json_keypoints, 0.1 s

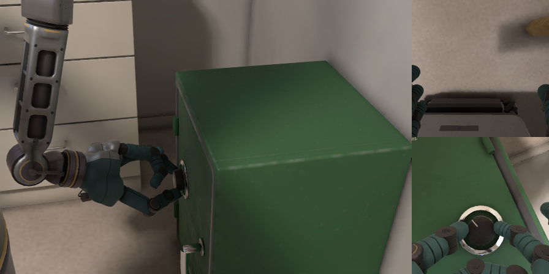R 55 -704 309, -51 -76 -40, 66 -64 38, 45, tips 0 -36 230, 37 117 235, 0 37 237, -37 -34 156. L 547 -76 376, 0 0 -100, 0 -100 0, 202, tips 0 120 232, 37 -117 234, 0 -117 234, -37 -117 234. Camera -555 145 1100, 43 -73 -53, -85 -53 3
{"right": {"points": [115.9, -612.3, 357.0, 33.2, -682.9, 296.9, 76.1, -724.5, 321.5], "thumb": [0.0, -36.3, 230.3], "index": [36.8, 116.6, 234.6], "middle": [0.0, 36.7, 237.3], "ring": [-36.8, -34.5, 155.6]}, "left": {"points": [546.8, -76.7, 496.0, 546.6, -187.3, 375.7, 546.6, 34.4, 376.2], "thumb": [0.0, 119.5, 231.8], "index": [36.8, -116.9, 234.5], "middle": [0.0, -116.9, 234.5], "ring": [-36.8, -116.9, 234.5]}}

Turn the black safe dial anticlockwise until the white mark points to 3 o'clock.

{"right": {"points": [128.5, -627.2, 362.2, 38.3, -690.3, 308.3, 73.4, -725.1, 313.3], "thumb": [0.0, -23.9, 226.6], "index": [36.8, 116.3, 234.7], "middle": [0.0, 25.1, 234.9], "ring": [-36.9, -34.5, 156.3]}, "left": {"points": [546.7, -76.6, 496.0, 546.6, -187.3, 375.9, 546.5, 34.4, 376.1]}}
